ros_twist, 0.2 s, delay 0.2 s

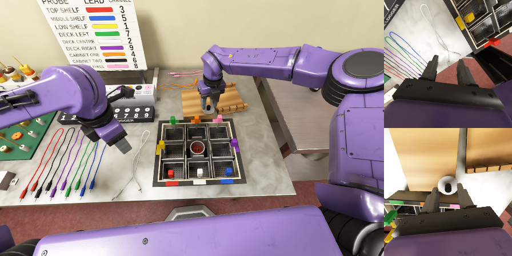R 561 -125 111, 0 0 -100, 21 -98 0, 44. L 349 179 217, 0 0 -100, -78 -62 1, 46. Base. Head -6 57. Camera 119 -7 622, 54 -5 -84, -10 -100 0

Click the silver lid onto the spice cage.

right_twist: {linear: {x: 0.001, y: -0.001, z: -0.007}, angular: {x: 0.00, y: 0.00, z: 0.00}}
right_gripper: {position: 0.044}
left_twist: {linear: {x: 0.000, y: 0.000, z: 0.000}, angular: {x: 0.00, y: 0.00, z: 0.00}}
left_gripper: {position: 0.046}
cmd_vel: {linear: {x: 0.000, y: 0.000}, angular: {z: 0.00}}
head: {pan: 0.00, tilt: 0.00}
